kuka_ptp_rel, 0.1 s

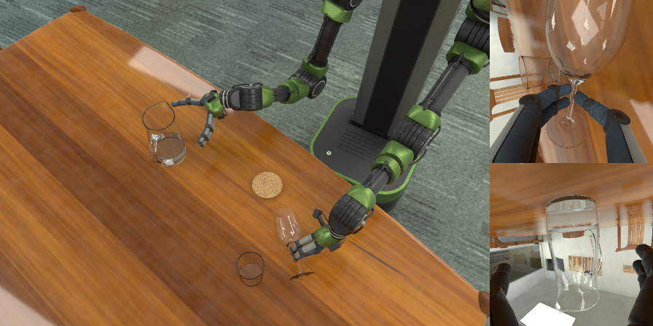R joints 15 14 112 -57 -69 -55, 657 -491 854, 86 -44 -26, 45 89 0, 126, tips 0 -95 133, 12 93 134, -12 93 134. L joints -9 61 45 5 -97 -32, 857 34 809, 58 -50 -64, -48 43 -77, 2, tips 0 12 145, 12 -7 146, -12 -8 146. Torso joints 358. Camera 1304 181 2092, -43 -29 -86, -51 86 -4

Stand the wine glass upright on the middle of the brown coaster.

L: PTP_REL {A1 -0.10, A2 -0.05, A3 0.41, A4 0.87, A5 -0.85, A6 0.99}
L: GRIP(0.0)
